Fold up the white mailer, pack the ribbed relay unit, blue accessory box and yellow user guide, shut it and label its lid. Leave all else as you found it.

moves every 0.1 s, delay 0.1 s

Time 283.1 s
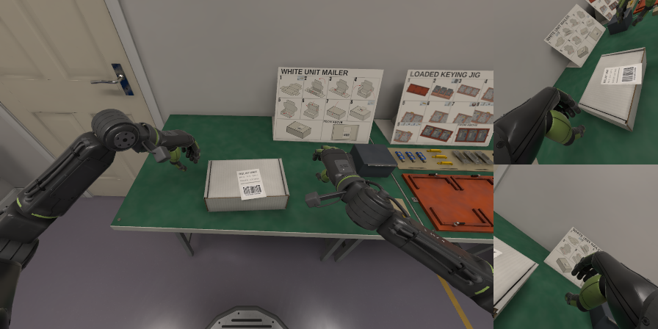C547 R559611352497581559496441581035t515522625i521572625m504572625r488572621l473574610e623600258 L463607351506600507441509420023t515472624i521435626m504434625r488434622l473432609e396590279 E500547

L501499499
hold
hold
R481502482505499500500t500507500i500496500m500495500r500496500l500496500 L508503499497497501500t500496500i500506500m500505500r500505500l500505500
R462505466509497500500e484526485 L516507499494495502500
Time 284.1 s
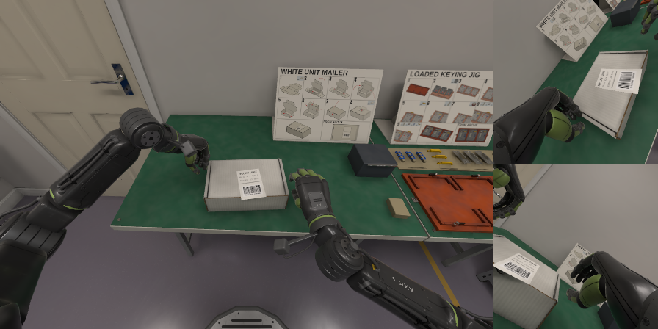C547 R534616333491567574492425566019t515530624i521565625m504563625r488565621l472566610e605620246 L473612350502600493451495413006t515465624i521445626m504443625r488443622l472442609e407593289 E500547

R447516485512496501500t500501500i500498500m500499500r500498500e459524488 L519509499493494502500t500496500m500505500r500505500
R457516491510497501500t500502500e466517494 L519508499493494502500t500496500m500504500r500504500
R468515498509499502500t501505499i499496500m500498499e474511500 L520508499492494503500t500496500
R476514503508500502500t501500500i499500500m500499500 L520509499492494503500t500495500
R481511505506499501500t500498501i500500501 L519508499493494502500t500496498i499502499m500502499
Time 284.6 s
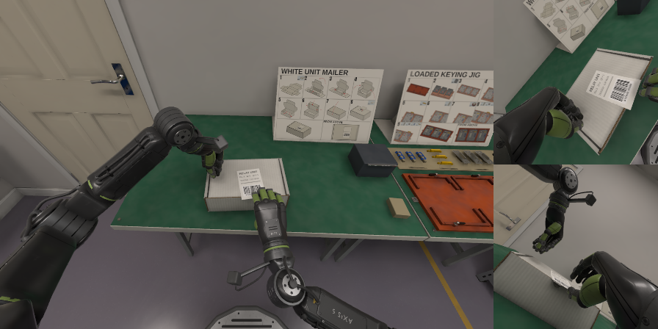C547 R510624328486551585492414550011t516535623i521561625m504561625r488563621l473565610e588629243 L484617350499598478462480410000t515460625i521449625m504449625r488449622l472447609e419593296 E500547

R490507503503499500500i500501500m500501500 L511505498t501490496i499506498m500503498
Lt501496498i500503499m500501499
R500499499 Lt501497499i500503499
L500499499
Lm500501500
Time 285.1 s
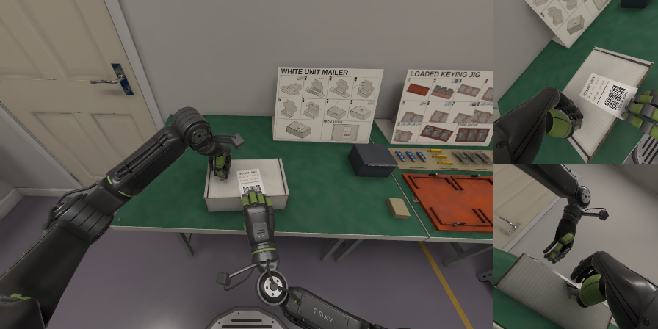C547 R506626330485547587491412546015t515532625i521562625m504562625r488562621l473565610e585629244 L488619349499596474466475409000t515459624i521449625m504450625r488449622l472447609e422594297 E500547

hold
R501499500 L501499500
hold
R501499499
R501499499
hold
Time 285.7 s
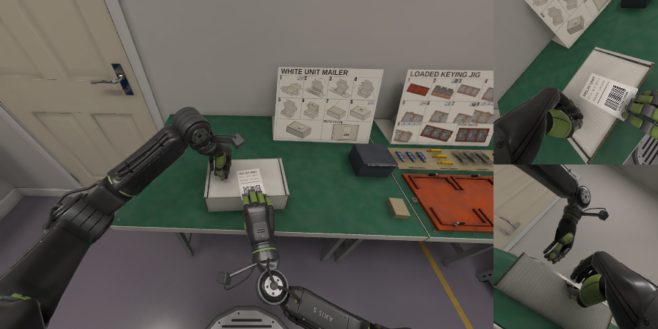C547 R506627330485547587491412547015t515532625i521562625m504562625r488562621l473565610e585629244 L488619349499596474466475409000t515459624i521449625m504450625r488449622l472447609e422594297 E500547

hold
R500499504m500499501l500499500 L500500499
R500498509t500502499i500501500m500501500r500499500
R499497510t500506499i500498500m500499500 L500501499
R500496508t500501500i500499500 L500502499
R500495505
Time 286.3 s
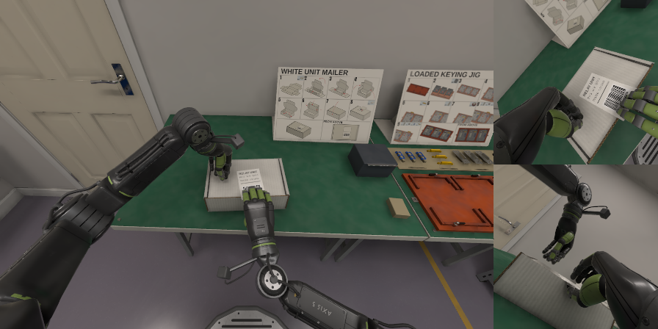C547 R506626333485547587491412547012t515534624i521561625m504562625r488562621l473564610e584629246 L488620349499596474466475409000t515459624i521449625m504450625r488449622l472447609e422594297 E500547

R500494503t500499500 L500501499
R500494502 L501501499
R500494502 L501502499
R500494502 L500501499
R500495502 L500501499
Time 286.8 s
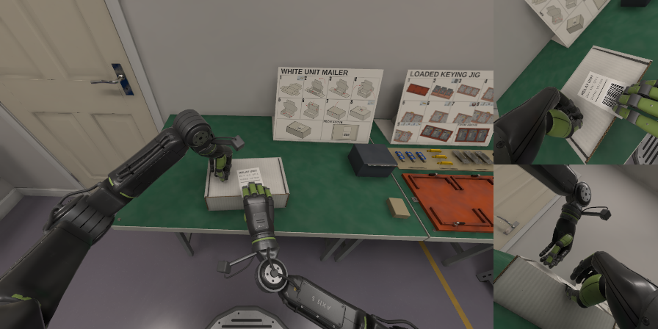C547 R506624335485547587491412547014t515532624i521561625m504561625r488562621l473564610e584629247 L488621349499596474466475409000t515459624i521449625m504450625r488449622l472447609e422594297 E500547

R500496503 L500501499
R500497503t500505500i500496500m500495500r500496500l500494500
R500498502 L500501499
R500499500t500505500i500496500m500495500r500496500l500494499 L500501499
R500500499t500504500i500496500m500495500r500496500l500494499 L500501498
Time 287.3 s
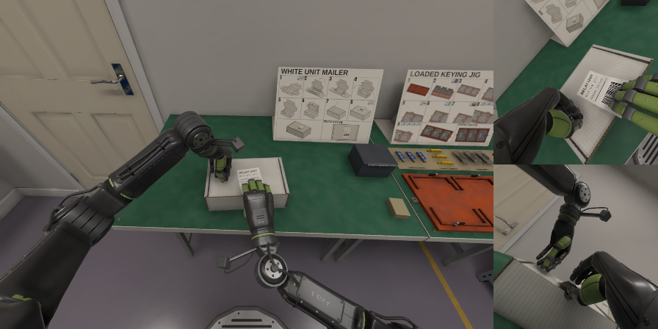C547 R506622337485547587491412547006t516536624i521558625m504557625r488558621l472559610e583629248 L488622349499596474466475409000t515459624i521449625m504450625r488449622l472447609e422595296 E500547

R500501498t499504500i500496500m500495500r500496500l500495500 L500501499
R500501498t499504500i500496500m500495500r500495500 L501501499
Rt500504500i500495500r500496500 L501501499
R501500498t500504498i500499499m500499499r500495500l500497500
R501501498t501509496i500497498m500499498 L500500499
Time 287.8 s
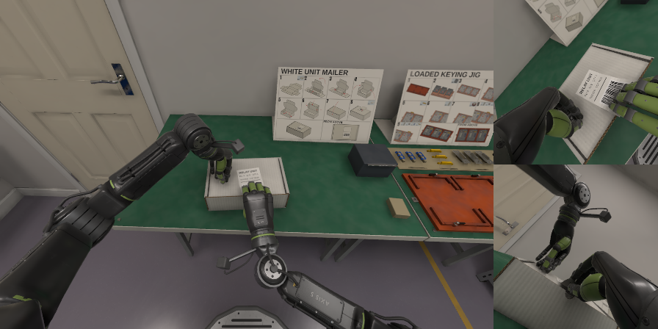C547 R506623336485547587491412547000t515539625i521553626m504552626r488552622l472553609e583629248 L488623349499596474466475409000t515459624i521449625m504450625r488449622l472447609e422595296 E500547

Rt501512495i500496498m500498498r500499499 L500500499
R500499499i500495498r500499499
hold
Rm500497499
hold
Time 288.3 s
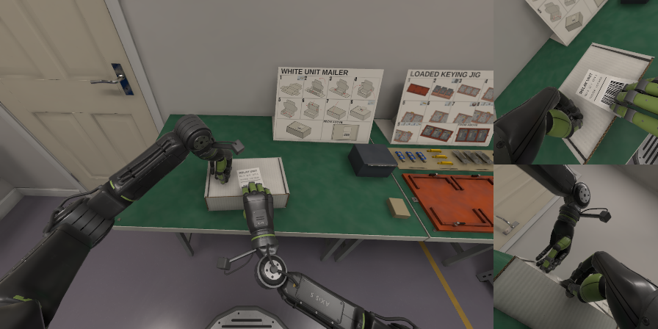C547 R506624336485547587491412546000t515541624i521553625m504552625r487551622l472551609e584629248 L488624349499596474466475409000t515459624i521449625m504450625r488449622l472447609e422596296 E500547

hold
R500499498
L500499498
hold
R500498498
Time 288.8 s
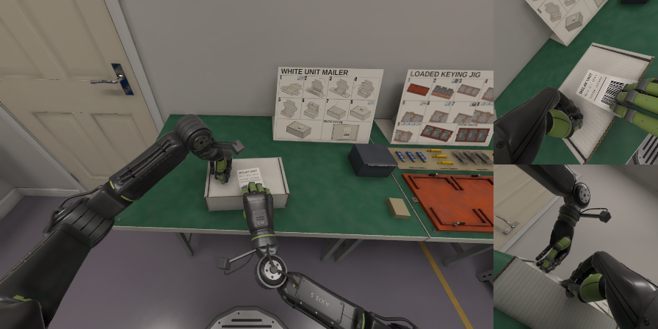C547 R506624336485547587491412546000t515541624i521553625m504552625r487551622l472551609e583629248 L488624349499596474466475409000t515459624i521449625m504450625r488449622l472447609e422596296 E500547

hold
hold
R500498499
R500496500
R500495502
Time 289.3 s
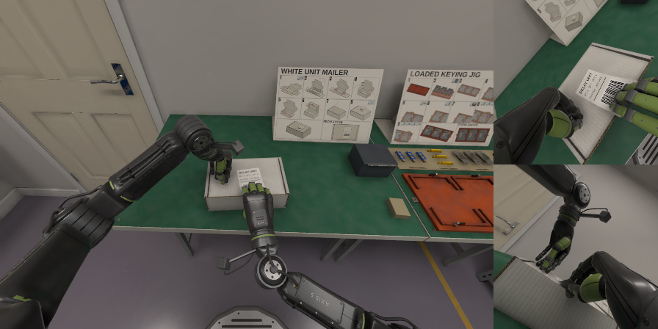C547 R506623336485547587491412547000t515541624i521553625m504552625r487551622l472551609e583629248 L488624349499596474466475409000t515459624i521449625m504450625r488449622l472447609e422596296 E500547

R499494503499500500500
R500494503t500510497r501497499l500499500
R500495504499500500500 Lt500497499
R500495504499500500500
R500495504498500500500
